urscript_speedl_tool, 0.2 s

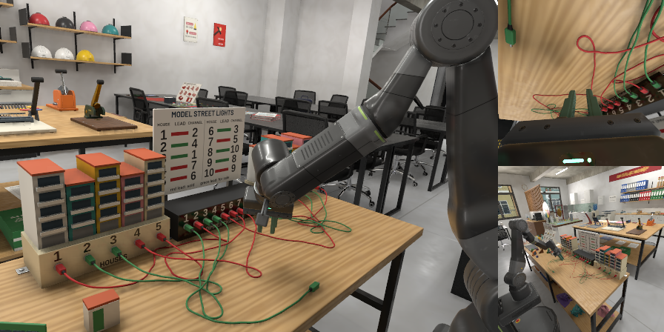R 72 362 776, 5 87 49, -99 0 11, 20. Base. Camera 466, 2 26 97, 100 -8 0

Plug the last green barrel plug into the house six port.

speedl(in_tool([0.158, -0.242, -0.055, 0.63, 0.00, 1.12]), a=5)
rq_move(209)
set_base([0.000, 0.000, 0.00])
